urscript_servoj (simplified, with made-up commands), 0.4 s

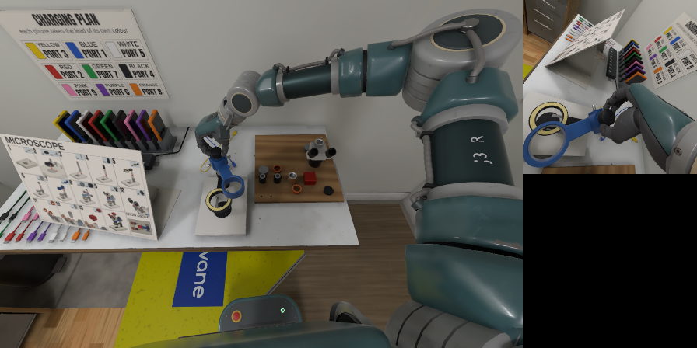R joints 106 24 -116 98 103 -32 -1, 522 82 207, 0 1 -100, 37 93 1, 27, tips 15 23 124, 24 65 126, 6 66 126, -10 42 56, -22 42 51. Torso joints 685. Base. Head -6 55. Camera 120 -14 639, 58 -6 -81, -10 -99 -1
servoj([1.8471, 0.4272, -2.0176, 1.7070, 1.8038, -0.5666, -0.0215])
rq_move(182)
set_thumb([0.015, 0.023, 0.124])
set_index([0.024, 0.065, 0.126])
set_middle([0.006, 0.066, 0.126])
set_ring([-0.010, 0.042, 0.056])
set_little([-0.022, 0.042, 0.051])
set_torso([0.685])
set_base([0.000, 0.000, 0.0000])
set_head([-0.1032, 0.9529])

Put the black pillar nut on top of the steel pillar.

servoj([1.9111, 0.3865, -2.0706, 1.8400, 1.2316, -0.6550, 0.9328])
rq_move(228)
set_thumb([0.016, 0.041, 0.120])
set_index([0.022, 0.054, 0.122])
set_middle([0.006, 0.057, 0.122])
set_ring([-0.010, 0.041, 0.061])
set_little([-0.021, 0.040, 0.056])
set_torso([0.686])
set_base([0.000, 0.000, 0.0002])
